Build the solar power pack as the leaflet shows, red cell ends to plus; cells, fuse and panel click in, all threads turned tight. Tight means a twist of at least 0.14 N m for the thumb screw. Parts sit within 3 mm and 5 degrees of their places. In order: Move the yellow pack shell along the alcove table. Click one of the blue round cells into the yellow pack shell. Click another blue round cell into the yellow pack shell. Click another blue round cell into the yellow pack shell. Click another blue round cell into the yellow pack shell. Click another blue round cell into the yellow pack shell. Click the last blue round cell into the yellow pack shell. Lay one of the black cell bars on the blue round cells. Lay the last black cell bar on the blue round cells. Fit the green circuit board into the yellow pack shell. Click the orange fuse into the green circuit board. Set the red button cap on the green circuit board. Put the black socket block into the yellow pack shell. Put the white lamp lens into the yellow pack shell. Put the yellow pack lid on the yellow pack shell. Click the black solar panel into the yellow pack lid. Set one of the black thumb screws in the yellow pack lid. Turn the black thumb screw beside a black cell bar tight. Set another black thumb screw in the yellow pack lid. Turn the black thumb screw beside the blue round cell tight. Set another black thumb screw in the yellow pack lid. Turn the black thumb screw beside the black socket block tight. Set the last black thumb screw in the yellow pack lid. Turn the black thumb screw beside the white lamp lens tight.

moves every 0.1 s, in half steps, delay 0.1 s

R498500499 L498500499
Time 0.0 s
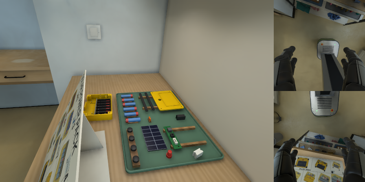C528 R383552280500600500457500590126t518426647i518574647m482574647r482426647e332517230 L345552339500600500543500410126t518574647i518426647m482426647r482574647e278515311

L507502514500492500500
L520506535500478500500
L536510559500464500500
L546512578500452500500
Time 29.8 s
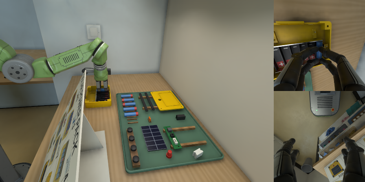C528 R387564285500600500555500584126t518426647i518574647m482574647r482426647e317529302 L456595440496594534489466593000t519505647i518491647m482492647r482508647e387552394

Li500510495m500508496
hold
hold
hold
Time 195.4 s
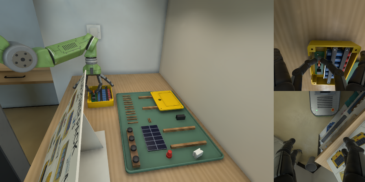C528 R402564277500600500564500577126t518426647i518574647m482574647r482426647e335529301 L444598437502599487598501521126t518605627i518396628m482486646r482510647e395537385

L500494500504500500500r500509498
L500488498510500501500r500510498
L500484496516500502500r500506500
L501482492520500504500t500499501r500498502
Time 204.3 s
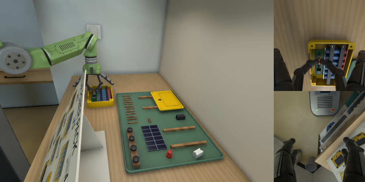C528 R402564277500600500564500577126t518426647i518574647m482574647r482426647e335529301 L445595437500600498598500521126t518603629i518396628m482493643r482509644e393538382

L496524500
L498524502t500499501
L498516502
hold
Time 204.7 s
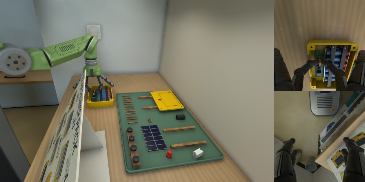C528 R402564277500600500564500577126t518426647i518574647m482574647r482426647e335529301 L444597437500600498598500521126t518603629i518396628m482494642r482510644e393539382

L498514502
L498510502m500516493
L498506502
L498502502
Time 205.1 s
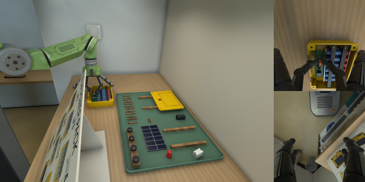C528 R402564276500600500564500577126t518426647i518574647m482574647r482426647e335529301 L444597437500600498598500521126t518602630i518396628m482494642r482510644e392539382

L498498502
hold
hold
hold
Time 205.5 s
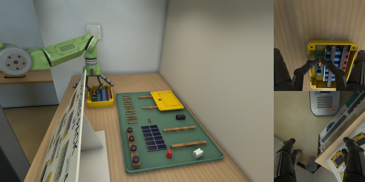C528 R402564277500600500564500577126t518426647i518574647m482574647r482426647e335529301 L444597437500600499598501521126t518602630i518396628m482494643r482510644e392538382

hold
L496500498
hold
hold
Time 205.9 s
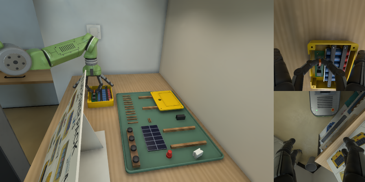C528 R402564277500600500564500577126t518426647i518574647m482574647r482426647e335529301 L444597437499600499598501521126t518602630i518396628m482494643r482510644e392538381

hold
Lt500499501m500489502r500505500
Lt500500499m500487502r500508500
Lm500487501r500511499
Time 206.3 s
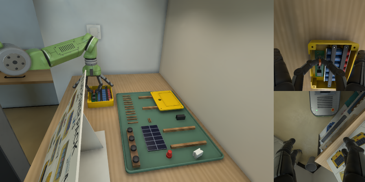C528 R402564277500600500564500577126t518426647i518574647m482574647r482426647e335529301 L444597437499600499598501521126t518602630i518396628m482493643r482510644e392538381

Lm500492501r500506500
Lt500502499m500501500r500500501
Lt500502499m500505500r500496503
Lm500506500r500491502
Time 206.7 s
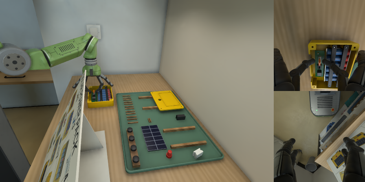C528 R402564277500600500564500577126t518426647i518574647m482574647r482426647e335529301 L444597437499600499598501521126t518603629i518396628m482481644r482516643e392538381

Lt500498501r500490501
Lt500497502r500494500
L498500500m500501501r500501500
Lt500498501r500506499
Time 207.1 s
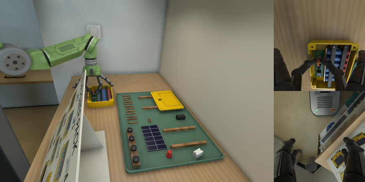C528 R402564277500600500564500577126t518426647i518574647m482574647r482426647e335529301 L444597437499600499598501521126t518602629i518396628m482486644r482508646e392538381

Lt500499500r500509498
Lt500499501r500509498
L498496500t500492506r500503500
L500492500504500500500t500486510r500501502
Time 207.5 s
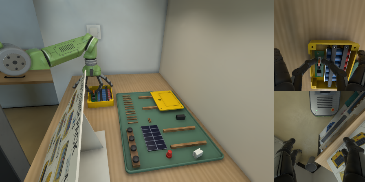C528 R402564277500600500564500577126t518426647i518574647m482574647r482426647e335529301 L444597437499600499598501521126t518601630i518396628m482487645r482515644e392538381

L500486498508500501500t500484512r500497503
L500484496510500503500t500485510r500497501
L501484494510500503500t500491506r500497500
L501486494510500503500t500504497
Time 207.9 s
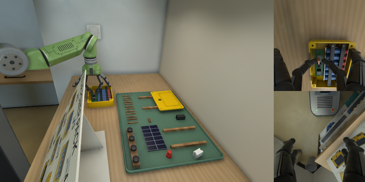C528 R402564277500600500564500577126t518426647i518574647m482574647r482426647e335529301 L444595437499600504598500521126t518586641i518396628m482487645r482515646e391538380

L501490494508500501500t500515490
L498496496506500501500t500517488m500500501
L498500498t500513491r500500501
Lt500507495
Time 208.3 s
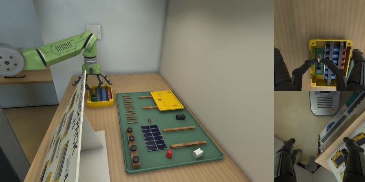C528 R402564277500600500564500577126t518426647i518574647m482574647r482426647e335529301 L445593436498600509598500521126t518593637i518396628m482487645r482513646e389538378

hold
Lt500500499
Lt500499500
hold
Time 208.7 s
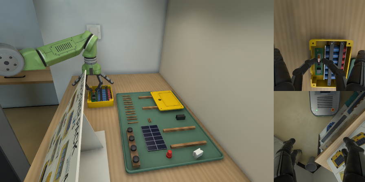C528 R402564277500600500564500577126t518426647i518574647m482574647r482426647e335529301 L445593436497599510598501521126t518602630i518396628m482487646r482513647e389538378

Lt500495504m500502500
Lt500494505m500518491r500482492
Lt500501500
Lt500504497m500515492r500485492
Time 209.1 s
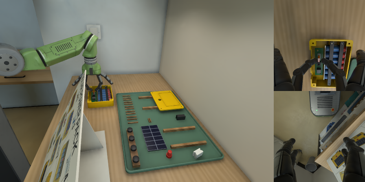C528 R402564277500600500564500577126t518426647i518574647m482574647r482426647e335529301 L445593436497599510598501521126t518598633i518396628m482491645r482510646e389538378

Lm500512492r500488492
hold
Lm500512492
Lt500501499r500487492
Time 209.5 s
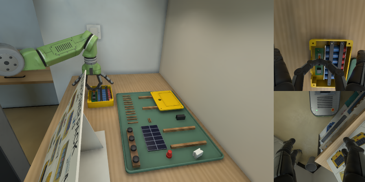C528 R402564277500600500564500577126t518426647i518574647m482574647r482426647e335529301 L445593436497599510598501521126t518602630i518396628m482495642r482507643e389538378

Lr500486492
hold
hold
L496500500
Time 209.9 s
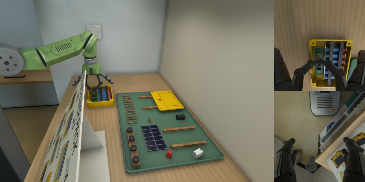C528 R402564277500600500564500577126t518426647i518574647m482574647r482426647e335529301 L445593436497599510598501521126t518602629i518396628m482495641r482507643e389538378

L494502499
L494506499
L496508500
L496508502r500483490
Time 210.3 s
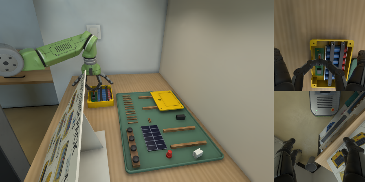C528 R402564277500600500564500577126t518426647i518574647m482574647r482426647e335529301 L444593435498599510598500521126t518602629i518396628m482494642r482506642e389538378

L496510502r500482489
Lr500482489
Lm500518490r500482489
Lm500518489r500482489
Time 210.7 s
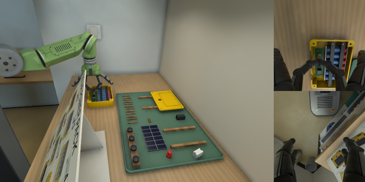C528 R402564277500600500564500577126t518426647i518574647m482574647r482426647e335529301 L444594436498599510598500521126t518602629i518396628m482493642r482505641e389538378

hold
hold
L500504500m500519489
L502500500
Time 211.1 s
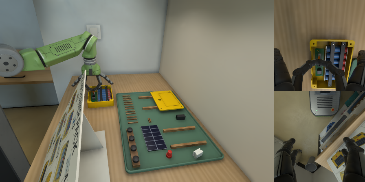C528 R402564277500600500564500577126t518426647i518574647m482574647r482426647e335529301 L444594436498599510598500521126t518602629i518396628m482492641r482505641e389538378

L502496500
L500494500
hold
hold
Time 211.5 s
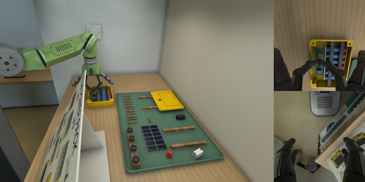C528 R402564277500600500564500577126t518426647i518574647m482574647r482426647e335529301 L444593436497599510598501521126t518602629i518396628m482493641r482505641e389538378

hold
hold
Lt500486511m500498500r500504502
Lt500497503m500490502r500513504
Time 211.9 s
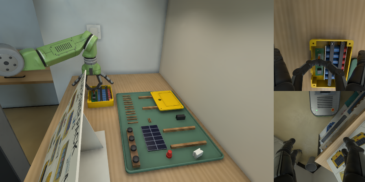C528 R402564277500600500564500577126t518426647i518574647m482574647r482426647e335529301 L444593436497599510598501521126t518602629i518396628m482493641r482505641e389538378

Lt500502498m500491503r500513505
Lm500496504r500506504
Lm500502503r500498502
hold
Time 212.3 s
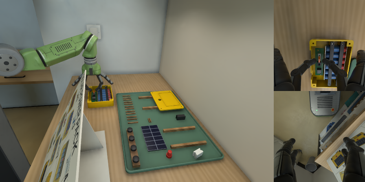C528 R402564277500600500564500577126t518426647i518574647m482574647r482426647e335529301 L444593436497599510598501521126t518601630i518396628m482485645r482516646e389538378

Lm500503501
hold
hold
L500498498510500501500t500499500
L500498496520500504500
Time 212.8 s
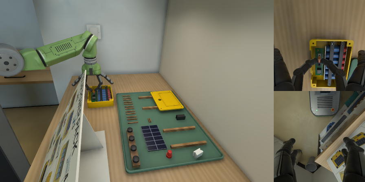C528 R402564277500600500564500577126t518426647i518574647m482574647r482426647e335529301 L444593436497599510598501521126t518602629i518396628m482488646r482512646e389538378

L499500494525500507500t500499501
L499500494528500505500t500498502
L501500494528500505500
L501500494526500505500t500499500
